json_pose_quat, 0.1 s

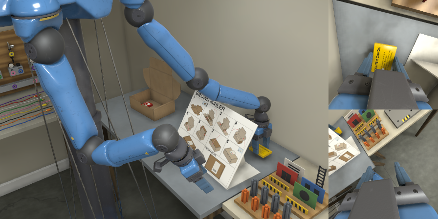R 539 -70 1095, 29 44 -85, 72 -69 -11, 63. L 499 508 841, 9 -6 -99, -33 -94 3, 58. Base. Camera 956 -770 1803, -54 68 -49, 80 60 -6
{"right": {"position": [0.539, -0.070, 1.095], "rotation": [0.156, -0.891, -0.362, -0.225], "gripper": 0.063}, "left": {"position": [0.499, 0.508, 0.841], "rotation": [0.024, 0.985, -0.165, 0.047], "gripper": 0.058}, "base": [0.000, 0.000, 0.000]}

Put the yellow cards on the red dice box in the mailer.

{"right": {"position": [0.538, -0.071, 1.095], "rotation": [0.156, -0.891, -0.362, -0.226], "gripper": 0.059}, "left": {"position": [0.503, 0.504, 0.883], "rotation": [0.025, 0.985, -0.165, 0.048], "gripper": 0.054}}
